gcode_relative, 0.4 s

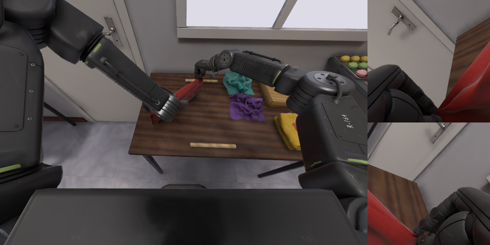R 674 -71 911, 16 18 -97, 65 72 24, 0, tips 13 33 104, 21 41 105, 3 40 105, -11 38 102, -23 40 92. L 461 123 912, 16 18 -97, -81 -54 -23, 0, tips 12 -30 104, 14 -42 105, 5 -41 105, -10 -38 102, -23 -40 92. Base. Head 0 58. Camera 124 0 1337, 53 0 -85, 0 -100 0

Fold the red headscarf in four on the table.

T1 G91 G1 X-15.8 Y-16.9 Z-11.8 A-1.4 B1.2 C-0.1 S0.0
T2 G91 G1 X-15.1 Y-17.4 Z-11.5 A-1.4 B1.7 C-2.5 S0.0
